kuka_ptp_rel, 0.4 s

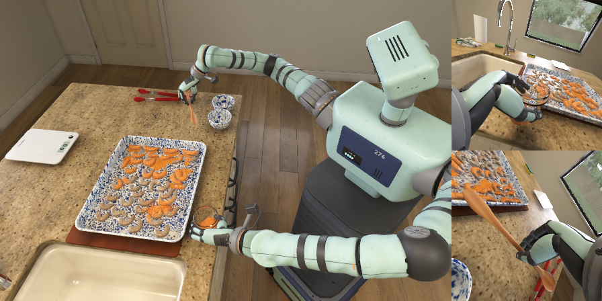R joints -31 75 58 102 103 -90 38, 340 -628 1017, -2 -2 -100, 94 -35 -1, 5, tips 13 27 104, 17 45 105, 4 45 105. L joints 113 31 -110 76 -118 -8 -53, 588 -145 1020, -23 -84 -49, -96 27 0, 51, tips 12 -8 104, 18 -71 105, 3 -72 105. Torso joints 214. Camera 786 218 1720, -41 -56 -72, -80 60 -1

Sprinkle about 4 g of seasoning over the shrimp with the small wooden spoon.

R: PTP_REL {A1 1.91, A2 -5.73, A3 -7.78, A4 1.44, A5 -9.45, A6 6.91, A7 -3.85}
R: GRIP(0.0)
L: PTP_REL {A1 -6.30, A2 -2.63, A3 3.06, A4 -3.06, A5 -1.34, A6 1.49, A7 -4.94}
L: GRIP(36.0)
